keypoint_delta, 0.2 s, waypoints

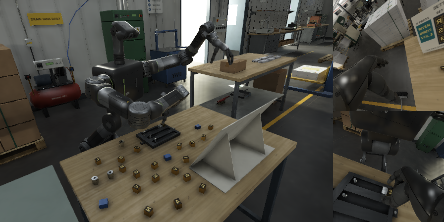R -55 543 1040, -25 95 -18, -57 0 82, 23, tips 15 20 124, 15 74 125, 7 43 70, -10 41 61, -21 40 56. L 328 256 1234, 0 100 0, -88 0 47, 96, tips 15 12 123, 21 -106 124, 4 -106 125, -13 -107 122, -28 -104 102. Base. Camera 612, -2 42 91, 100 4 0

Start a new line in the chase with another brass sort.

R511483471481500506496500524t500500500i500500500m500501504r500499504l500500502 L500500499500500501500500501 B500500500
